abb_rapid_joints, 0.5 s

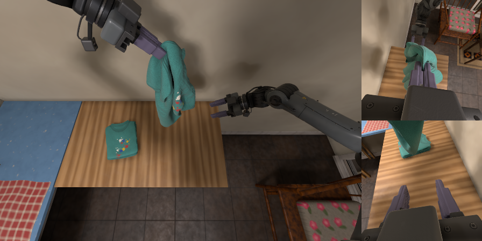R joints 76 52 -97 85 -34 40 44, 539 -157 330, 0 85 -53, 100 0 0, 50. L joints 112 39 -83 90 -66 40 73, 522 53 675, 0 -71 -70, -100 0 0, 4. Torso joints 755. Base. Head 0 66. Camera 219 0 925, 41 0 -91, 0 -100 0
T_ROB_R: MoveAbsJ [75.9,51.6,-96.8,84.8,-34.5,40.1,44.5], vmax, fine, tool0;
T_ROB_R: g_MoveTo 50.1;
T_ROB_L: MoveAbsJ [111.8,38.7,-82.7,90.3,-65.9,40.1,72.6], vmax, fine, tool0;
T_ROB_L: g_MoveTo 3.7;
Set_torso [754.7];
Set_base [0.0,0.0,0.0];
Set_head [0.0,65.9];

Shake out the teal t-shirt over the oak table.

T_ROB_R: MoveAbsJ [75.8,51.7,-96.8,84.9,-34.5,40.1,44.5], vmax, fine, tool0;
T_ROB_L: MoveAbsJ [113.2,38.2,-83.7,89.7,-66.0,41.3,73.0], vmax, fine, tool0;
T_ROB_L: g_MoveTo 0.0;
Set_base [-0.1,0.0,0.0];
